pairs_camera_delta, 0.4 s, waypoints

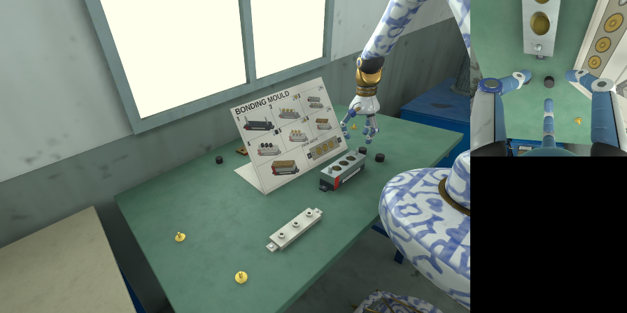R 443 -75 895, 12 86 50, -23 -46 86, 63, tips 0 -41 147, 33 19 147, -34 20 146. Base. Camera 1375, -12 -85 -52

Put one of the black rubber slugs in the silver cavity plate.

position x=+31 y=+11 z=+34 rotation rx=+2.0 ry=+5.4 rz=+3.3 grip=-1 thumb thumb_x=+0 thumb_y=+2 thumb_z=+0 index index_x=+1 index_y=+1 index_z=+0 middle middle_x=-1 middle_y=+1 middle_z=+0 | base forward=+0 left=+0 turn_left=+0.0
